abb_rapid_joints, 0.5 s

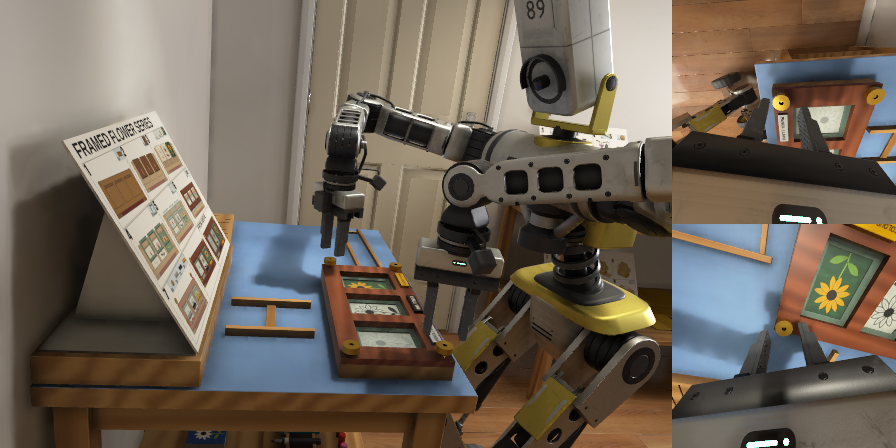R joints 104 36 -104 103 -81 82 -129, 434 -134 77, 0 0 -100, -25 97 0, 38. L joints 120 50 -123 118 -77 74 119, 387 210 78, 0 0 -100, 86 -51 0, 39. Torso joints 286. Base. Camera 783 739 403, -36 -89 -28, -93 34 10
T_ROB_R: MoveAbsJ [103.8,36.4,-104.5,103.4,-80.7,81.7,-129.4], vmax, fine, tool0;
T_ROB_R: g_MoveTo 38.3;
T_ROB_L: MoveAbsJ [120.4,50.4,-123.2,117.8,-77.1,73.7,119.5], vmax, fine, tool0;
T_ROB_L: g_MoveTo 38.9;
Set_torso [286.2];
Set_base [0.0,0.0,0.0];

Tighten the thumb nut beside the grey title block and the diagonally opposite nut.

T_ROB_R: MoveAbsJ [103.4,36.5,-104.5,103.2,-80.9,81.5,-131.5], vmax, fine, tool0;
T_ROB_L: MoveAbsJ [120.1,50.5,-123.4,118.0,-77.4,73.4,121.2], vmax, fine, tool0;
Set_base [0.1,0.0,0.0];
